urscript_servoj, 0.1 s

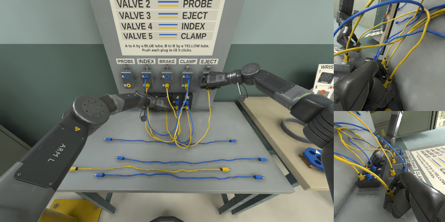R joints 94 39 -89 54 140 -48 -107, 706 -219 212, 65 17 -74, -2 98 21, 4, tips 18 33 107, 19 58 108, 7 46 62, -10 44 56, -22 42 50. L joints 93 4 -140 36 25 38 46, 697 -4 53, 53 -23 -81, 12 97 -20, 3, tips 18 -34 106, 19 -58 108, 6 -46 63, -10 -43 55, -22 -42 50. Torso joints 264. Base. Head 0 38. Camera 109 -1 562, 75 0 -66, 0 -100 0
servoj([1.6325, 0.6795, -1.5587, 0.9392, 2.4461, -0.8316, -1.8656]) # right
rq_move(245) # right
set_thumb([0.018, 0.033, 0.107]) # right
set_index([0.019, 0.058, 0.108]) # right
set_middle([0.007, 0.046, 0.062]) # right
set_ring([-0.010, 0.044, 0.056]) # right
set_little([-0.022, 0.042, 0.050]) # right
servoj([1.6245, 0.0637, -2.4382, 0.6215, 0.4408, 0.6704, 0.7971]) # left
rq_move(248) # left
set_thumb([0.018, -0.034, 0.106]) # left
set_index([0.019, -0.058, 0.108]) # left
set_middle([0.006, -0.046, 0.063]) # left
set_ring([-0.010, -0.043, 0.055]) # left
set_little([-0.022, -0.042, 0.050]) # left
set_torso([0.264])
set_base([0.000, 0.000, 0.0000])
set_head([0.0010, 0.6559])

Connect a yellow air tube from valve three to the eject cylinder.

servoj([1.6306, 0.6719, -1.5564, 0.9225, 2.4480, -0.8359, -1.8710]) # right
rq_move(255) # right
set_thumb([0.018, 0.039, 0.103]) # right
set_index([0.020, 0.052, 0.105]) # right
set_middle([0.007, 0.045, 0.062]) # right
set_ring([-0.011, 0.044, 0.056]) # right
set_little([-0.021, 0.041, 0.051]) # right
servoj([1.6184, 0.0566, -2.4437, 0.5971, 0.4400, 0.6816, 0.8108]) # left
rq_move(255) # left
set_thumb([0.018, -0.040, 0.103]) # left
set_index([0.019, -0.052, 0.105]) # left
set_middle([0.006, -0.046, 0.062]) # left
set_base([0.000, 0.000, -0.0003])
